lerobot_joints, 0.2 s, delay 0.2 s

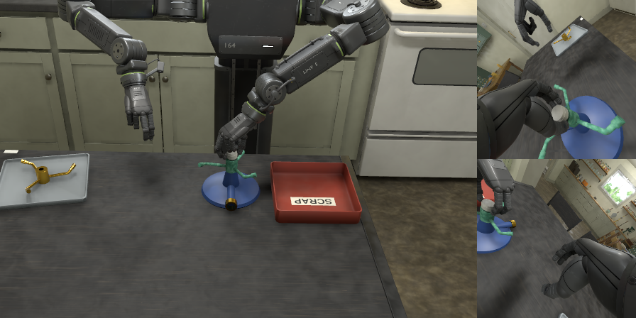R joints 114 76 -122 122 -111 48 -143, 483 -281 938, 0 0 -100, 95 31 0, 46, tips 13 10 104, 20 68 105, 5 69 105, -8 34 55, -17 33 50. L joints 105 16 -124 98 92 -23 13, 484 -60 876, 0 2 -100, -36 93 2, 31, tips 12 -18 104, 21 -62 105, 5 -62 105, -9 -35 51, -19 -33 46. Torso joints 680. Base. Camera 1593 -93 1608, -83 4 -56, 2 100 4
{"right_j1.pos": 114.4, "right_j2.pos": 75.8, "right_j3.pos": -122.1, "right_j4.pos": 122.1, "right_j5.pos": -111.3, "right_j6.pos": 47.7, "right_j7.pos": -143.3, "right_grip.pos": 57, "right_thumb_x.pos": 12.9, "right_thumb_y.pos": 10.1, "right_thumb_z.pos": 104.4, "right_index_x.pos": 19.6, "right_index_y.pos": 68.1, "right_index_z.pos": 105.4, "right_middle_x.pos": 5.4, "right_middle_y.pos": 68.8, "right_middle_z.pos": 104.9, "right_ring_x.pos": -8.2, "right_ring_y.pos": 33.8, "right_ring_z.pos": 55.5, "right_little_x.pos": -17.5, "right_little_y.pos": 33.2, "right_little_z.pos": 49.9, "left_j1.pos": 104.8, "left_j2.pos": 15.8, "left_j3.pos": -124.3, "left_j4.pos": 98.4, "left_j5.pos": 92.0, "left_j6.pos": -23.0, "left_j7.pos": 13.3, "left_grip.pos": 39, "left_thumb_x.pos": 12.3, "left_thumb_y.pos": -17.7, "left_thumb_z.pos": 104.1, "left_index_x.pos": 20.5, "left_index_y.pos": -61.7, "left_index_z.pos": 105.4, "left_middle_x.pos": 5.3, "left_middle_y.pos": -61.6, "left_middle_z.pos": 104.7, "left_ring_x.pos": -8.7, "left_ring_y.pos": -34.6, "left_ring_z.pos": 50.7, "left_little_x.pos": -18.6, "left_little_y.pos": -33.2, "left_little_z.pos": 46.1, "t1.pos": 680.5, "forward.pos": 0.0, "left.pos": 0.0, "turn_left.pos": 0.0}

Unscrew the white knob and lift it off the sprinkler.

{"right_j1.pos": 114.1, "right_j2.pos": 75.8, "right_j3.pos": -122.3, "right_j4.pos": 122.1, "right_j5.pos": -111.7, "right_j6.pos": 47.4, "right_j7.pos": -143.2, "right_grip.pos": 57, "right_thumb_x.pos": 13.0, "right_thumb_y.pos": 9.9, "right_thumb_z.pos": 104.4, "right_index_x.pos": 19.6, "right_index_y.pos": 67.5, "right_index_z.pos": 105.5, "right_middle_x.pos": 5.4, "right_middle_y.pos": 68.9, "right_middle_z.pos": 104.9, "right_ring_x.pos": -8.2, "right_ring_y.pos": 33.9, "right_ring_z.pos": 56.0, "right_little_x.pos": -17.2, "right_little_y.pos": 33.3, "right_little_z.pos": 50.0, "left_j1.pos": 84.8, "left_j2.pos": 15.6, "left_j3.pos": -98.5, "left_j4.pos": 77.2, "left_j5.pos": 119.7, "left_j6.pos": -58.2, "left_j7.pos": -62.2, "left_grip.pos": 26, "left_thumb_x.pos": 12.3, "left_thumb_y.pos": -22.9, "left_thumb_z.pos": 104.3, "left_index_x.pos": 20.3, "left_index_y.pos": -55.8, "left_index_z.pos": 105.4, "left_middle_x.pos": 5.5, "left_middle_y.pos": -56.1, "left_middle_z.pos": 105.0, "left_ring_x.pos": -8.7, "left_ring_y.pos": -33.6, "left_ring_z.pos": 55.7, "left_little_x.pos": -17.6, "left_little_y.pos": -33.2, "left_little_z.pos": 50.1, "t1.pos": 683.0, "forward.pos": 0.1, "left.pos": 0.0, "turn_left.pos": 0.0}
